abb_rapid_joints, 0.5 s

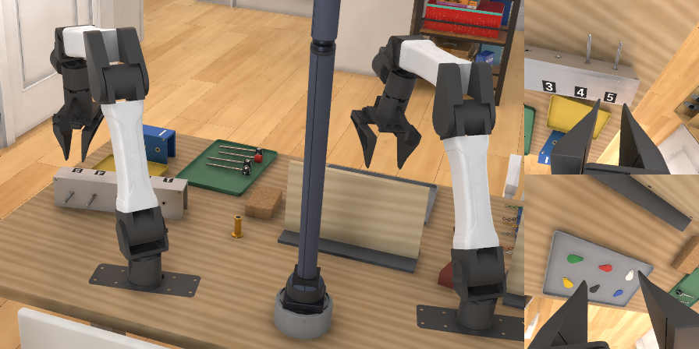R joints 23 30 63 79 82 -2, 410 -125 930, 7 18 -98, -44 89 13, 75. L joints -38 20 83 73 88 -36, 319 527 909, 7 1 -100, -3 100 1, 33. Camera -1098 -46 1634, 89 11 -45, 15 -99 5
T_ROB_R: MoveAbsJ [23.4,30.3,63.4,78.5,82.3,-1.7], vmax, fine, tool0;
T_ROB_R: g_MoveTo 75.0;
T_ROB_L: MoveAbsJ [-37.9,20.1,82.9,73.1,88.0,-36.4], vmax, fine, tool0;
T_ROB_L: g_MoveTo 33.1;

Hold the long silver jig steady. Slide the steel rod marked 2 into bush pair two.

T_ROB_R: MoveAbsJ [35.8,37.9,51.7,69.1,75.1,-9.2], vmax, fine, tool0;
T_ROB_L: MoveAbsJ [-28.8,23.5,83.4,68.8,88.0,-27.0], vmax, fine, tool0;
